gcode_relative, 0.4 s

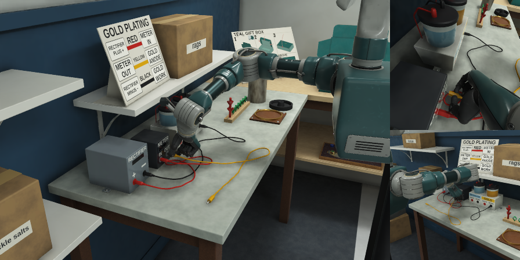R 593 -55 20, 46 17 -87, -22 -93 -30, 0, tips 18 36 106, 18 57 108, 7 45 63, -10 43 56, -22 42 51. Base. Camera 202 1002 614, 26 -88 -40, -96 -28 -1

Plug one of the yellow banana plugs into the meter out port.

G91 G1 X4.1 Y1.7 Z2.0 A0.0 B0.0 C0.0 S0.0
M100 (thumb) 1.9 13.3 -9.9
M100 (index) 4.0 -12.9 -10.9
M100 (middle) -1.0 0.0 0.3
M100 (little) -0.1 0.0 1.7
